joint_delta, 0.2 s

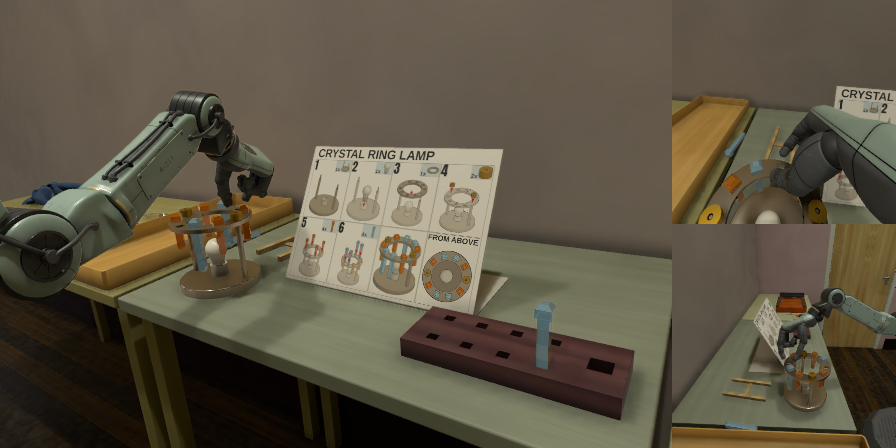R joints -25 35 82 10 -71 33, 725 393 169, -3 52 -86, 100 7 1, 11, tips 20 35 149, 21 78 150, 8 52 83, -13 50 73. Torso joints 630. Base. Camera 297 -530 397, 56 77 -29, 79 -61 -9

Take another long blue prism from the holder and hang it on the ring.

R509507542488453521502t499498500i500500500m500500503r500498506 B500500500
